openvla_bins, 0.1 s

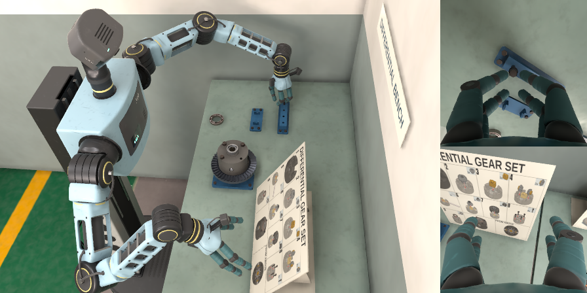R 46 254 1058, 76 36 54, 12 74 -66, 112, tips 18 -66 131, 19 65 131, -19 65 132, -19 -66 131. L 248 -194 1691, 9 66 75, 41 66 -63, 17, tips 19 17 130, 19 -16 130, -19 -15 130, -19 16 130. Base. Camera 1223, -8 -66 -75

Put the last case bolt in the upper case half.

128 128 128 128 128 128 254 128 128 128 128 128 128 128 128 128 128 128 128 128 128 128 128 128 128 32 128 128 128 128 128 128 128 129 128 128 127 128 128 128 128
